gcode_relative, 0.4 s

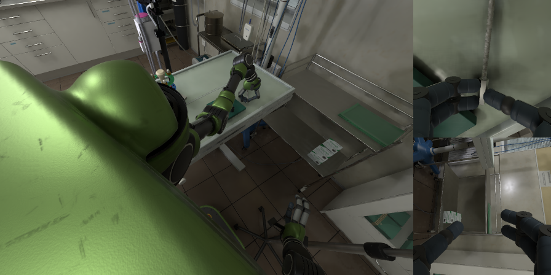R 408 -72 27, 90 40 -17, 16 7 99, 49, tips 0 -34 145, 12 33 146, -12 33 146. L 683 438 13, -7 -6 -100, 66 -75 0, 3, tips 0 10 128, 12 -10 130, -12 -10 130. Base. Head 52 57. Camera 76 57 642, 34 43 -84, 79 -62 0

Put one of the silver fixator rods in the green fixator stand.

T2 G91 G1 X1.3 Y0.8 Z9.3 A-2.7 B3.1 C-0.1 S0.0
